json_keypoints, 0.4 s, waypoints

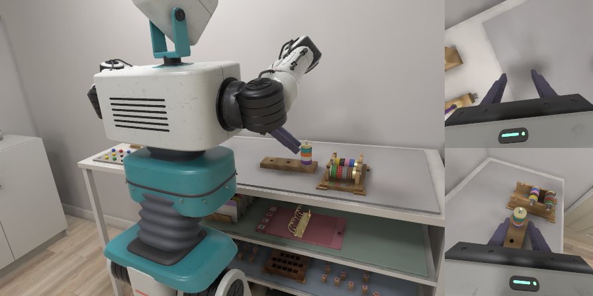R 484 -165 95, 20 -72 -67, -96 -27 0, 51. L 539 244 98, 26 -5 -97, -18 -98 0, 68. Base. Camera -515 -503 476, 79 52 -33, 52 -85 -9
{"right": {"points": [460.9, -78.6, 175.5, 518.4, -155.2, 95.0, 450.4, -173.9, 95.1]}, "left": {"points": [507.9, 249.5, 213.5, 530.9, 200.2, 97.8, 546.6, 287.2, 97.6]}, "base": [0.0, 0.0, 0.000]}

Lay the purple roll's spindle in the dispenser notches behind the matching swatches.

{"right": {"points": [471.1, -112.9, 144.0, 528.7, -189.1, 63.2, 460.7, -207.9, 63.2]}, "left": {"points": [508.2, 249.7, 213.5, 531.2, 200.3, 97.8, 546.8, 287.4, 97.6]}}
